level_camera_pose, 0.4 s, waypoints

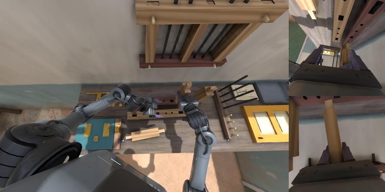R 234 583 228, -5 52 85, -99 9 -11, 34. L 93 614 134, 70 71 2, -3 0 100, 82. Base. Camera 812, 0 94 34, 100 0 0
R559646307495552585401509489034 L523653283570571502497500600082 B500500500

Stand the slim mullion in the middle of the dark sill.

R555651310497550587400500496000 L524653283571571503497499600082
